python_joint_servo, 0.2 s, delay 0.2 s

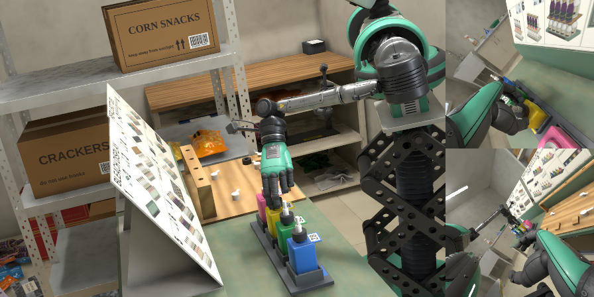R joints -27 12 -2 139 95 -80 14, 197 -5 183, -59 80 -1, 81 59 -1, 51, tips 15 14 124, 24 80 126, 6 80 125, -10 40 66, -21 39 60. L joints 49 95 -54 116 56 -95 117, 369 523 128, -1 0 -100, 4 -100 0, 33, tips 15 -23 125, 24 -71 125, 6 -71 125, -10 -40 66, -21 -39 59. Torso joints 257. Base. Camera 200 1676 707, 22 -91 -34, -97 -17 -17
right.servo_j([-0.477, 0.203, -0.038, 2.419, 1.661, -1.388, 0.248])
right.gripper.move(0.051)
right.move_thumb(0.015, 0.014, 0.124)
right.move_index(0.024, 0.080, 0.126)
right.move_middle(0.006, 0.080, 0.125)
right.move_ring(-0.010, 0.040, 0.066)
right.move_little(-0.021, 0.039, 0.060)
left.servo_j([0.851, 1.663, -0.936, 2.031, 0.970, -1.665, 2.035])
left.gripper.move(0.033)
left.move_thumb(0.015, -0.023, 0.125)
left.move_index(0.024, -0.071, 0.125)
left.move_middle(0.006, -0.071, 0.125)
left.move_ring(-0.010, -0.040, 0.066)
left.move_little(-0.021, -0.039, 0.059)
torso.move(0.257)
base.move(0.000, 0.000, 0.000)

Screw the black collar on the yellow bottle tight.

right.move_thumb(0.015, 0.013, 0.124)
right.move_middle(0.006, 0.079, 0.125)
left.servo_j([0.852, 1.663, -0.935, 2.030, 0.971, -1.666, 2.033])
left.gripper.move(0.013)
left.move_thumb(0.015, -0.029, 0.123)
left.move_index(0.024, -0.064, 0.126)
left.move_middle(0.006, -0.067, 0.125)
